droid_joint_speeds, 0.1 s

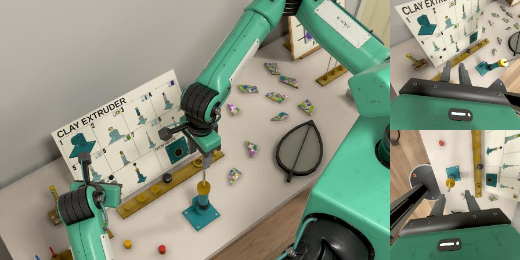R joints 107 12 -105 108 -77 74 20, 465 43 1073, 1 0 -100, 95 -32 0, 50. L joints 36 48 -25 109 -99 75 -24, 609 239 1058, 34 -62 -71, -87 -49 1, 20. Torso joints 706. Base. Camera 64 618 2044, 37 -51 -78, -81 -58 0

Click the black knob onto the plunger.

[-0.21, 0.06, -0.09, -0.48, -0.10, 0.02, -0.61, 0.55, -0.01, 0.01, 0.00, 0.01, 0.00, 0.00, 0.00, 0.82, 0.001, 0.000, 0.000, 0.00]
